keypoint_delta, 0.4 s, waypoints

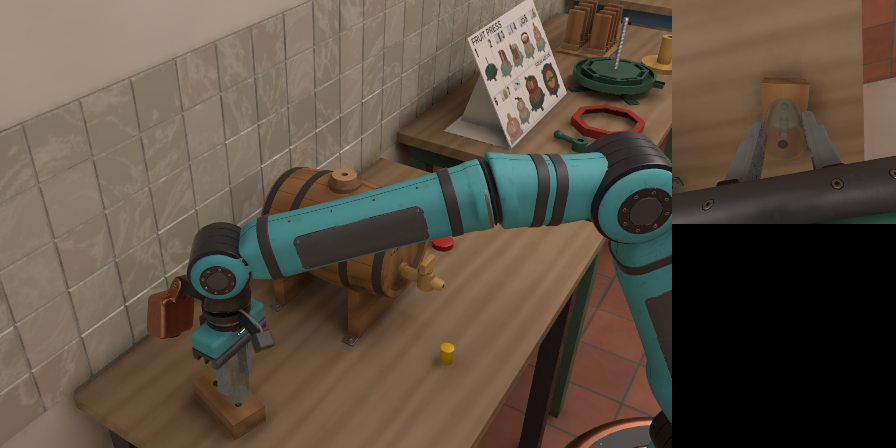R -160 802 774, 0 100 0, -56 0 -83, 38. Camera 898, 0 56 83, 100 1 0

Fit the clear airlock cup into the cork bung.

R559378593479500469521500532
